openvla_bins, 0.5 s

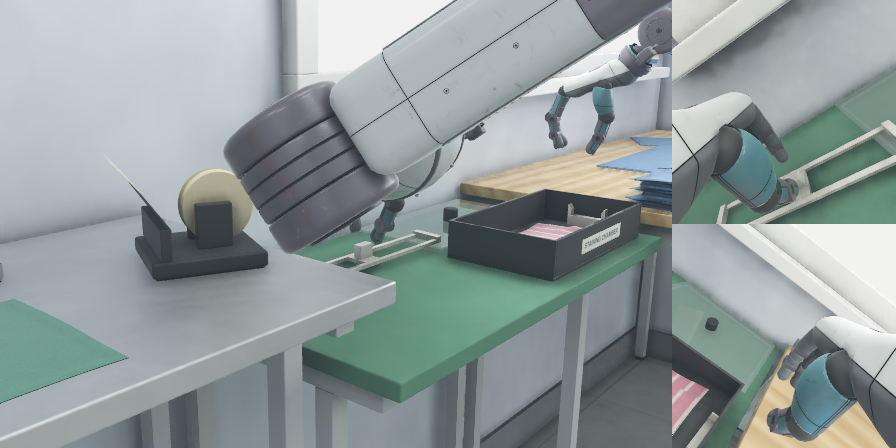R 467 -160 1479, -9 95 31, -81 -25 53, 41, tips 21 27 153, 30 89 155, 6 89 154. L 49 4 1214, -12 90 41, 71 37 -60, 14, tips 21 -34 153, 23 -82 155, 8 -55 93. Base. Camera 375, 0 -97 -25

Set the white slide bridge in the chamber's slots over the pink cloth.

128 128 128 128 128 128 89 128 128 128 128 128 128 128 128 128 128 146 133 128 128 128 29 128 128 128 128 128 128 128 128 128 128 128 128
